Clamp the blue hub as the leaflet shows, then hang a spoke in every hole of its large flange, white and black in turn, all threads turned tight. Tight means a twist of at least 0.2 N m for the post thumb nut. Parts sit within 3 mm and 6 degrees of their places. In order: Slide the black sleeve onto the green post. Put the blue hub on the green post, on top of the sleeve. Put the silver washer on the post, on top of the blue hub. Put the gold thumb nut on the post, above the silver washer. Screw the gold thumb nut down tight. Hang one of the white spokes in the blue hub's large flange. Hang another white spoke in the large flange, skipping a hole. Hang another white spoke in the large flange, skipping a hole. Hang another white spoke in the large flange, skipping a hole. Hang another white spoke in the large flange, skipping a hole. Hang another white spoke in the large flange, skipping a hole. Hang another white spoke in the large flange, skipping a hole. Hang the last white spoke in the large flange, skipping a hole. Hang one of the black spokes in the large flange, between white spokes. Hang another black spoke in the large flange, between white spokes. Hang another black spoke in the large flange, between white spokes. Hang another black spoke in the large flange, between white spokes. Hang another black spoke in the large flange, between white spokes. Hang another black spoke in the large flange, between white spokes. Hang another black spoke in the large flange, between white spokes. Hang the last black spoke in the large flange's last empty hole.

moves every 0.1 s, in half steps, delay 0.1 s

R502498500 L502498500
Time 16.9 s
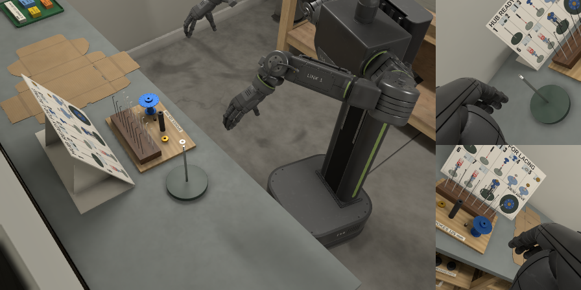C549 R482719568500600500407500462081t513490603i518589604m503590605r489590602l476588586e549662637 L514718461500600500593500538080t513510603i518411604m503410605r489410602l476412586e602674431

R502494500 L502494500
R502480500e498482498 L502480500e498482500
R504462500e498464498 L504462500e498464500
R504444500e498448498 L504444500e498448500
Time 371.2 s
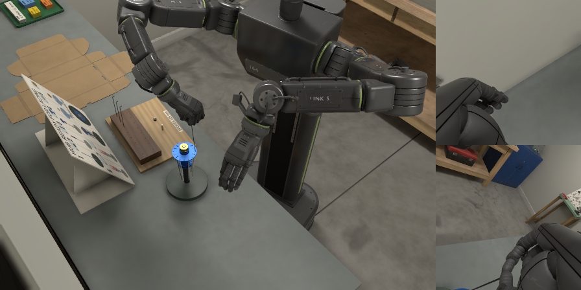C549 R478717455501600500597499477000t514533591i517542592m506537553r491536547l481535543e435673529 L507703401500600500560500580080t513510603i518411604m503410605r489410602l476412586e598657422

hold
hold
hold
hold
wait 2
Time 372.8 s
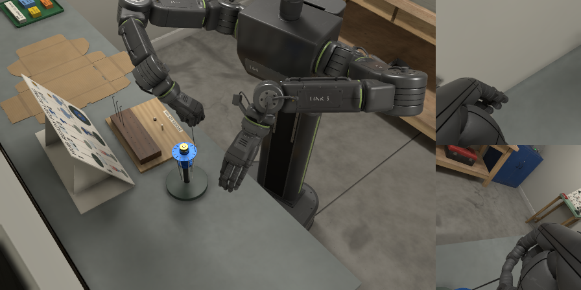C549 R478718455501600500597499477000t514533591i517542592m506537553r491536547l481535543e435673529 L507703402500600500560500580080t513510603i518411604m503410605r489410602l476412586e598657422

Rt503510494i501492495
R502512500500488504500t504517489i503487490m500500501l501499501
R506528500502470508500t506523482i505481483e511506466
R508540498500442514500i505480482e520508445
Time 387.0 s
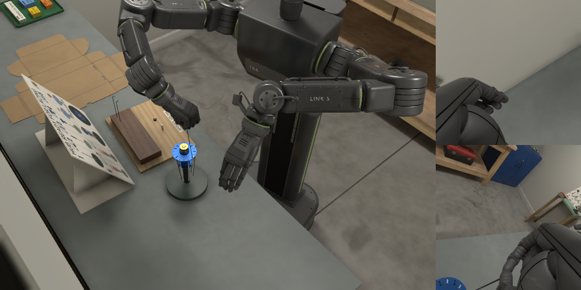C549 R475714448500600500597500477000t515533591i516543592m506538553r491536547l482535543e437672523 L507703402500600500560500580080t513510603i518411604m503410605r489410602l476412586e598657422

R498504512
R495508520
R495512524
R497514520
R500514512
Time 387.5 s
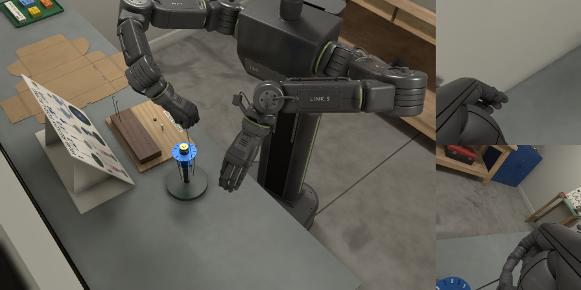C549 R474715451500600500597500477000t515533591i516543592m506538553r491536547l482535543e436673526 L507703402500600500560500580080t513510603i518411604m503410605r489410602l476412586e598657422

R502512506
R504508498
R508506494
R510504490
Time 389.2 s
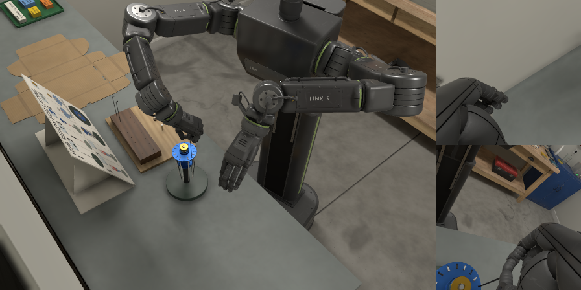C549 R477730448492600497596509526000t515534591i516543592m506538553r491536547l482535543e445672509 L507703401500600500560500580080t513510603i518411604m503410605r489410602l476412586e598657422

R504578500496420510500e556488438
R502570502496446506500e536508457
R500552502t504519486i504483486
R500530502t501507496i501494496
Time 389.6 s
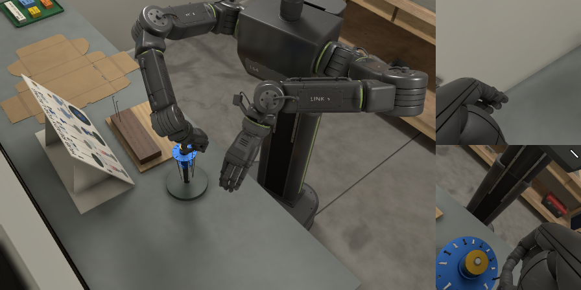C549 R478743447489599491576514563000t515534591i516542592m506538553r491536547l482535543e452671501 L507703401500600500560500580080t513510603i518411604m503410605r489410602l476412586e598657422

Rt500499500i500501500
R502500504t500498500
R502492504t500498500i500502501
R498468506500504500500t500497500i500503500
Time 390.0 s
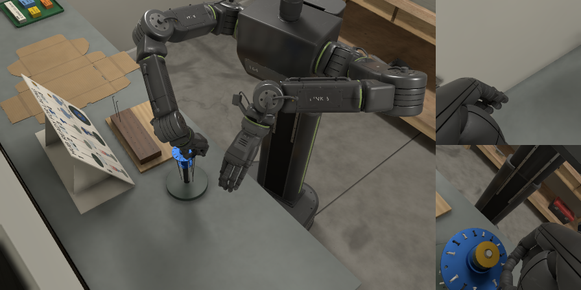C549 R478746447489599490575515565000t514532591i516543592m506538553r491536547l482535543e452672501 L507703402500600500560500580080t513510603i518411604m503410605r489410602l476412586e598657422

R488448514500510500500t500495500i499507500m500499502r500500501l500500501e497464520
R455440538502534498500t500494500i499508500m500499505l500499503e474454555
R422448567502558496500t500496500i499506500r500498505l500499502
R389474586502580494500m499500505r500499503l501499504
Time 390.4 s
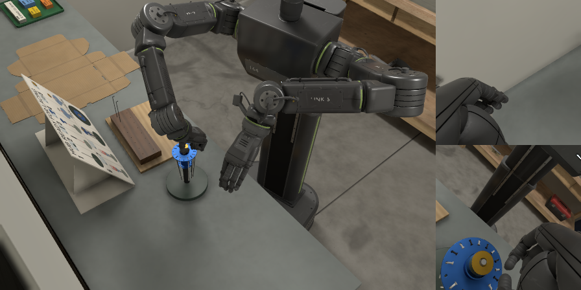C549 R475739449489599491579515560003t514528591i515550592m506537555r491536548l481535544e450667505 L507703401500600500560500580080t513510603i518411604m503410605r489410602l476412586e598657422

R371500594502590492500m499500504l500500503e411526645
R363518595502594492500m500500504r500500502e417552651
R361526595502596492500m500500502e431566656
R365526597502594492500m500500501l501500501e453560656
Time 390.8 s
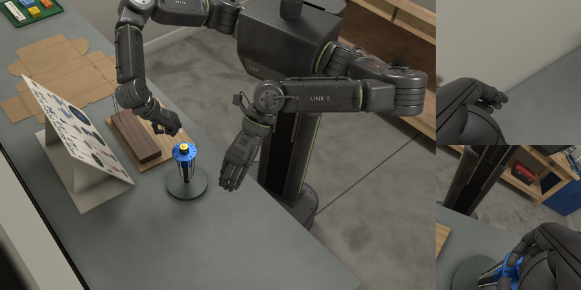C549 R452738466490600498599510508006t514526591i515553592m505537562r491534552l481534548e433671535 L507702402500600500560500580080t513510603i518411604m503410605r489410602l476412586e598657422

R368524604500594492500r500500502e471560657
R380524610500592492500e487564658
R390524616498588494500r500500502l500500501e503564656
R406522613498580496500e515554639
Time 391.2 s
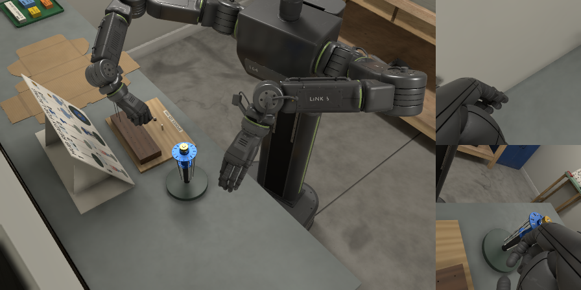C549 R433741480495600502592505461006t514526591i515553592m505537562r491534554l482534549e430679556 L507703402500600500560500580080t513510603i518411604m503410605r489410602l476412586e598657422

R422522603498572498500l500499501e526548625
R441518588498562498500e529542601
R453516578498554498500
R461514573498548498500
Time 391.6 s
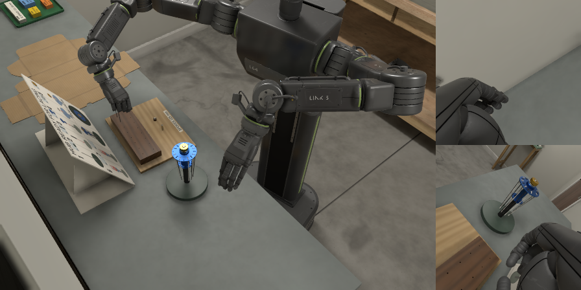C549 R417746500499600502563502422006t514526591i515553592m505537562r491534555l482533550e434690582 L507702402500600500560500580080t513510603i518411604m503410605r489410602l476412586e598657422

R464512569498546498500
R468512563498542500500
R472510555498536500500
R483506537500524500500
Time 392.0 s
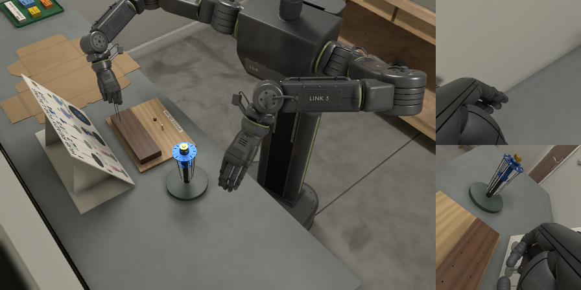C549 R410748511500600500540500408006t514526591i515553592m505537562r491534555l482533550e440695593 L507702402500600500560500580080t513510603i518411604m503410605r489410602l476412586e598657422

R491502520500512500500
R500500506
hold
hold
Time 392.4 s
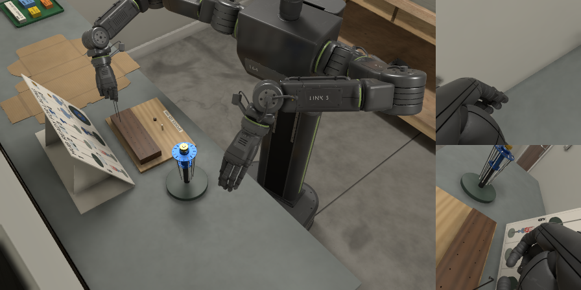C549 R408749515501600500533500406006t514526591i515553592m505537562r491534555l482533550e441696595 L507703402500600500560500580080t513510603i518411604m503410605r489410602l476412586e597657422

hold
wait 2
R504498498
R506496498
hold
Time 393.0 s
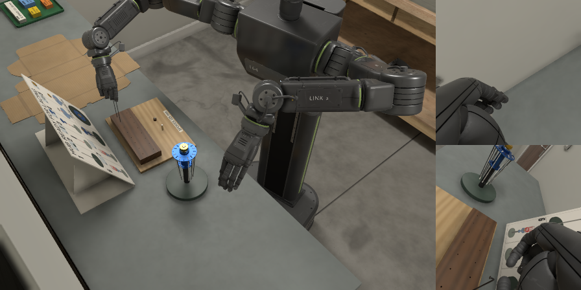C549 R409749515501600500533500406006t514526591i515553592m505537562r491534555l482533550e441696595 L507702402500600500560500580080t513510603i518411604m503410605r489410602l476412586e597657422

R504498500
hold
hold
R502514500
R504530502
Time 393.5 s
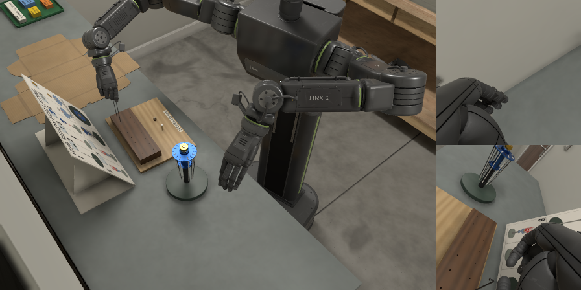C549 R409749515501600500533500406006t514526591i515553592m505537562r491534555l482533550e441696595 L507702402500600500560500580080t513510603i518411604m503410605r489410602l476412586e597657422

R504536502
R504530502
R502518500
R502508500
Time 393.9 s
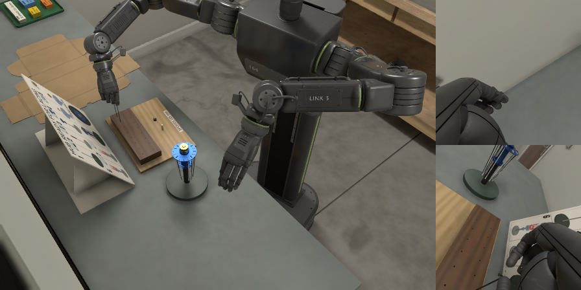C549 R409755515501600500533500406006t514526591i515553592m505537562r491534555l482533550e441696595 L507703402500600500560500580080t513510603i518411604m503410605r489410602l476412586e597657422

hold
hold
Rt500503500i500497500
Rt500505500i500494500
hold
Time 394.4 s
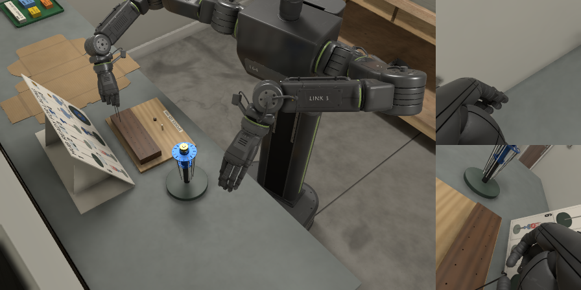C549 R409756515501600500533500406004t514527591i515551592m505537562r491534555l482533550e441696595 L507703402500600500560500580080t513510603i518411604m503410605r489410602l476412586e597657422

Rt500503499i501494499
Rt500503499i501494499
hold
Rt500503500
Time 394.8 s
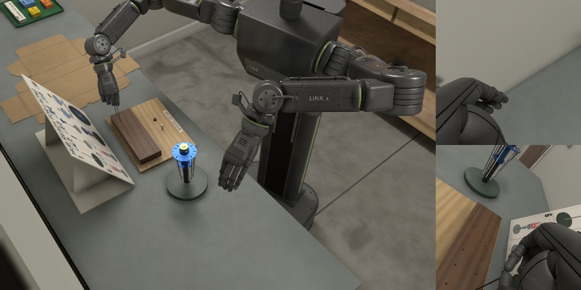C549 R409756515501600500533500406000t514532590i516544592m505537562r491534555l482533550e441696595 L507703402500600500560500580080t513510603i518411604m503410605r489410602l476412586e597657422

Rt500503500
R504496500t501501499i501497498
R502490500t501504497i501494496m500500498r500500498l501500498
R500482498t501507495i501491494m500500497
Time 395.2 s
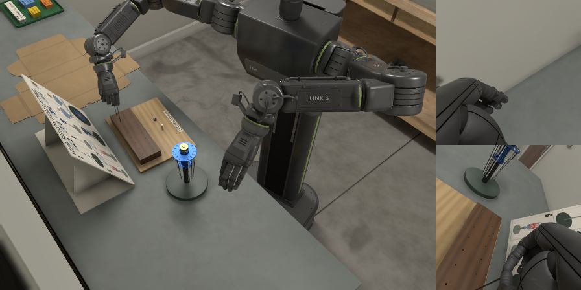C549 R409755515501600500533500406000t514533591i516543592m505537562r491534555l482533550e441696595 L507703402500600500560500580080t513510603i518411604m503410605r489410602l476412586e597657422

R500472498i501492495r500500498
R502470500t502508496m500500497r500500498l501500498
R502476500r500500498
Rm500500497r500500498l500500498
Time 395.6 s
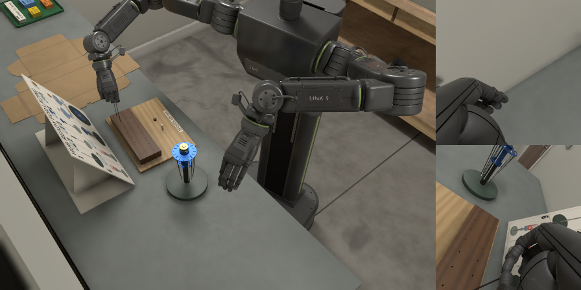C549 R409751515500600500533500406000t515532590i517542591m505537558r491534553l483533547e441696595 L507703402500600500560500580080t513510603i518411604m503410605r489410602l476412586e597657422

hold
Rt501508495m500500498r500500498l500500498
Rm500500498r500500498
hold
R504488502m500501498r500501498l500501498
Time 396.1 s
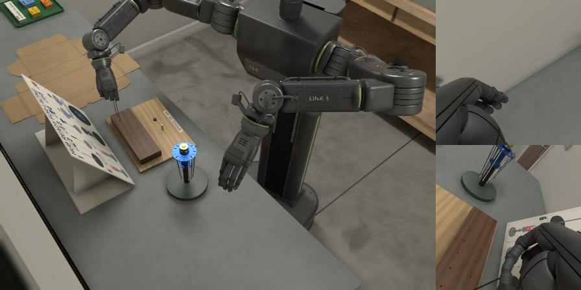C549 R408751514501600500533500406000t515532590i517542591m505537555r492534550l482533545e441696595 L507703402500600500560500580080t513510603i518411604m503410605r489410602l476412586e597657422

R504470500
R504448500
R504430500
R502410502r500501499l500501500
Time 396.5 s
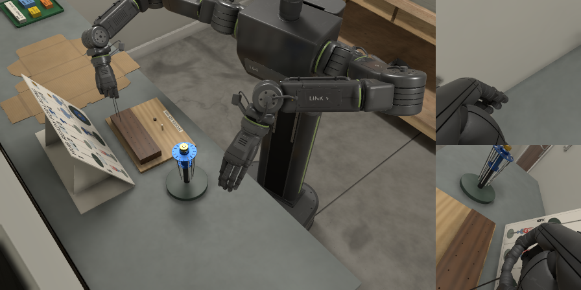C549 R409745514500600500533500406000t515532590i517542591m505538553r492535548l482534543e441695596 L507703402500600500560500580080t513510603i518411604m503410605r489410602l476412586e597657422

R502390502
R510380490500496500500
R523380469500490500500
R542400441500480500500
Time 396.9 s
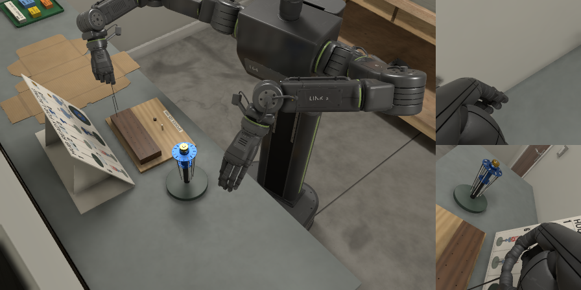C549 R409730514500600500533500406000t515532590i517542591m505538553r492535547l482535543e441694595 L507702402500600500560500580080t513510603i518411604m503410605r489410602l476412586e597657422

R559430414500470500500
R572454396500462500500e465446421
R576468389500460500500
R580470389500460500500
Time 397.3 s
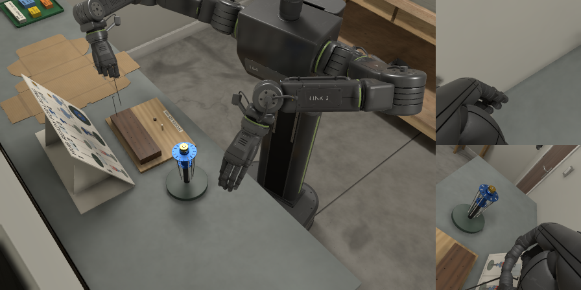C549 R418716499500600500550500413000t515532590i517542591m505538553r492535547l482535543e435685582 L507703402500600500560500580080t513510603i518411604m503410605r489410602l476412586e597657422

R586474393500460500500
R592474397498458500500
R597474401498458500500e488456396
R601474405498458498500e494460392
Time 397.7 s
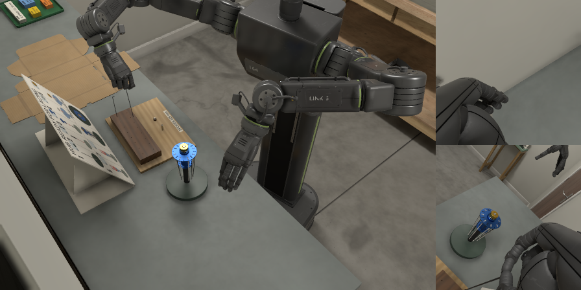C549 R432711481500600500569500428000t515532590i517542591m505538553r492535547l482535543e431677565 L507703402500600500560500580080t513510603i518411604m503410605r489410602l476412586e598657422

R605474408498460498500e502458390
R605476410498460498500t502509495r500501499
R605474410498460500500
R605476410498458500500
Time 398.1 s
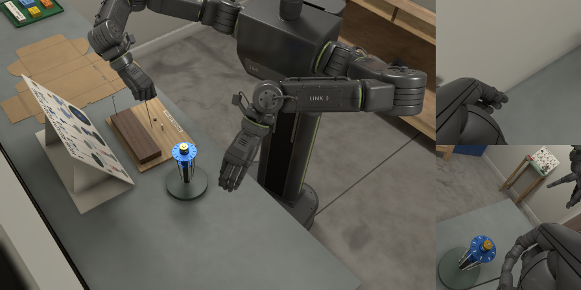C549 R449707465500600500584500446000t515532590i517542591m505538553r492536547l482535543e432671546 L507703402500600500560500580080t513510603i518411604m503410605r489410602l476412586e598657422

R605478410498458500500e532478371
R599494411498460500500e538486375
R587516419498466500500e540500385
R564536438498474500500e531514411
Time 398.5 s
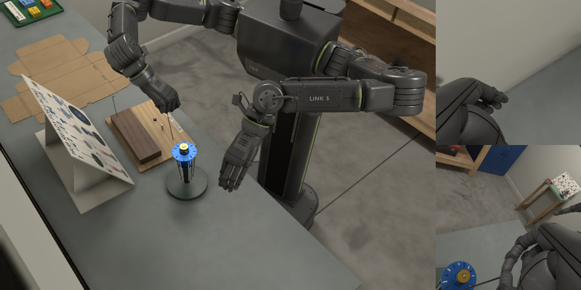C549 R464704451500600500594500465000t515532590i517542591m505538553r492536547l482535543e436668530 L507703402500600500560500580080t513510603i518411604m503410605r489410602l476412586e598657422

R537548465
R514540488
R504526502
hold
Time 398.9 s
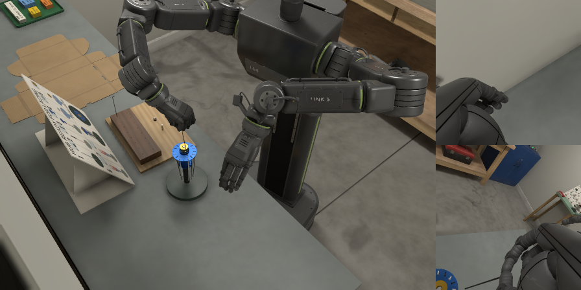C549 R472711443500600500597500476000t515532590i517542591m505538553r492536547l482535543e439671519 L507703401500600500560500580080t513510603i518411604m503410605r489410602l476412586e598657422

hold
hold
hold
hold
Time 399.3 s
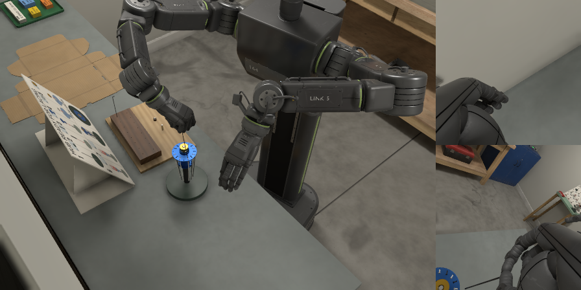C549 R472712443500600500597500476000t515532590i517542591m505538553r492536547l482535543e439671519 L507702402500600500560500580080t513510603i518411604m503410605r489410602l476412586e598657422

hold
R498500504
hold
hold
hold
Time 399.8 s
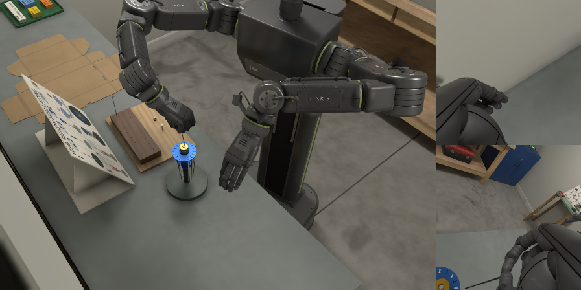C549 R472712443500600500597500476000t515532590i517542591m505538553r492536547l482535543e439671520 L507703402500600500560500580080t513510603i518411604m503410605r489410602l476412586e598657422

R494504506
R488510510
R484516511
R486518510
R492516508
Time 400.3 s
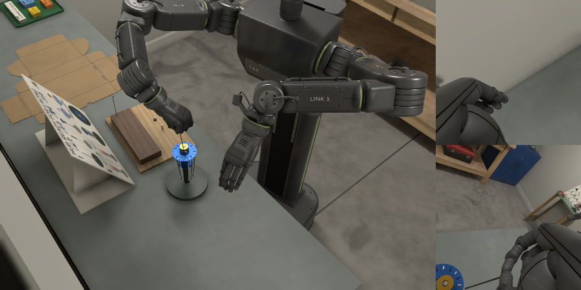C549 R470714444500600500597500476000t515532590i517542591m505538553r492536547l482535543e438673521 L507703402500600500560500580080t513510603i518411604m503410605r489410602l476412586e598657422

R498514504
R502512502
R502512502t503509495i500493496
hold
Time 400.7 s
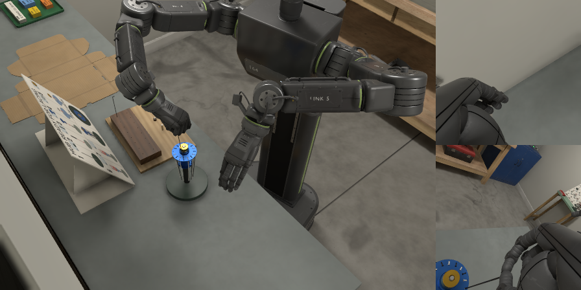C549 R469717445500600500597500476000t515532590i517542591m505538553r492536547l482535543e437674521 L507703402500600500560500580080t513510603i518411604m503410605r489410602l476412586e598657422

hold
hold
hold
R502490502
R502484502
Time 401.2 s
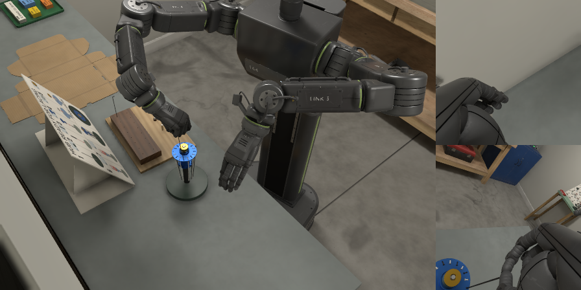C549 R469718445500600500597500476000t515532590i517542592m505538553r492536547l482535543e437674521 L507703402500600500560500580080t513510603i518411604m503410605r489410602l476412586e598657422

R502488502
R502500504
R502508504
R502510502
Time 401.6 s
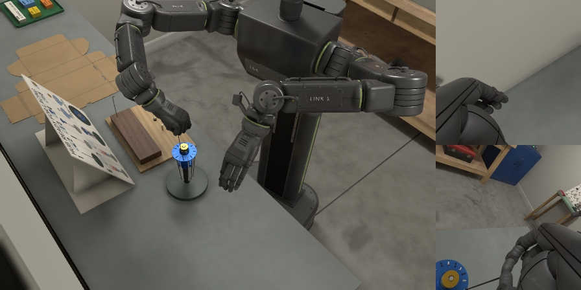C549 R469716445500600499597500476000t515532590i517542592m505538553r492536547l482535543e437674521 L507703402500600500560500580080t513510603i518411604m503410605r489410602l476412586e598657422

R502508502
hold
hold
hold
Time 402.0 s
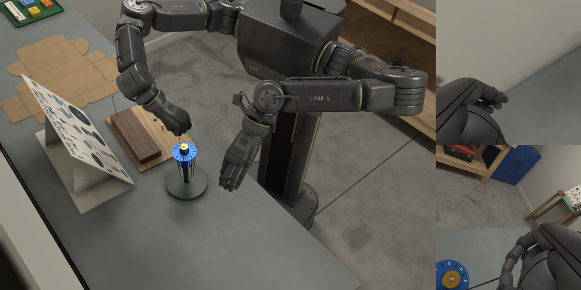C549 R469717445500600499597500476000t515532590i517542591m505538553r492536547l482535543e437674521 L507702402500600500560500580080t513510603i518411604m503410605r489410602l476412586e598657422

R500498502e502496496
R502490502e504490496
R502484502
R502478502
R502482504
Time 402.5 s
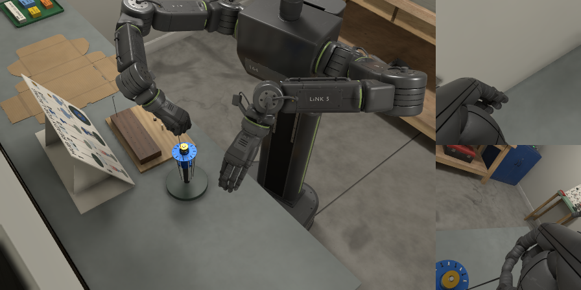C549 R469716445500600500597500476000t515532590i517542591m505538553r492536547l482535543e438673521 L507703401500600500560500580080t513510603i518411604m503410605r489410602l476412586e598657422

hold
hold
hold
hold
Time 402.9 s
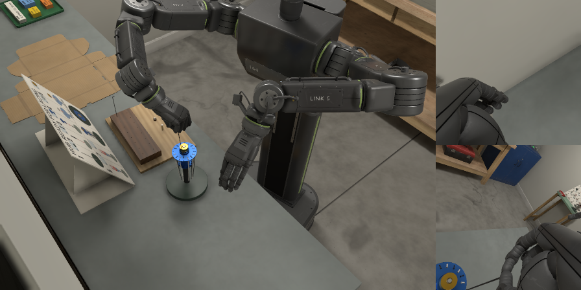C549 R469714445500600500597500476000t515532590i517542591m505538553r492536547l482535543e438672521 L507703402500600500560500580080t513510603i518411604m503410605r489410602l476412586e598657422

R502506504
R502512506
R502516506t504509494
R502514504
R502512502
